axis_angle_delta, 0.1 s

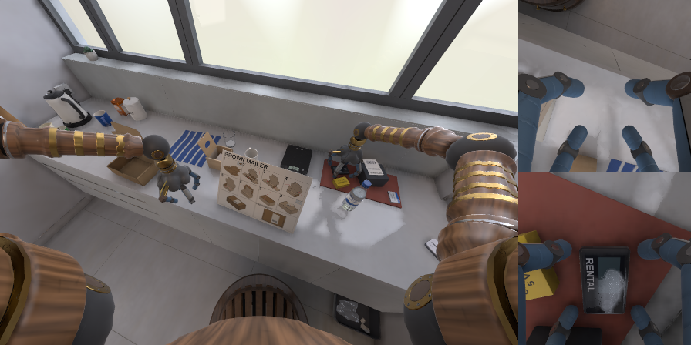R 768 -489 28, 0 0 -100, 72 -70 0, 114, tips 0 -67 179, 67 0 179, 0 67 179, -67 0 179. L 520 335 157, -1 0 -100, -71 70 1, 76, tips 0 48 179, 47 0 179, 0 -48 179, -48 0 179. Base. Head 0 52. Camera 114 0 828, 62 0 -79, 0 -100 0

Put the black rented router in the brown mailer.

right position: -0.1 0.0 0.1; rotation: -0.50 -0.85 0.17 0.2; gripper: 11.5; thumb: 0.0 0.0 0.0; index: 0.0 0.0 0.0; middle: 0.0 0.0 0.0; ring: 0.0 0.0 0.0
left position: 0.0 0.0 0.0; rotation: -0.23 -0.97 -0.02 0.1; gripper: 7.6; thumb: 0.0 0.0 0.0; index: 0.0 0.0 0.0; middle: 0.0 0.0 0.0; ring: 0.0 0.0 0.0
base: 0.0 0.0 0.0
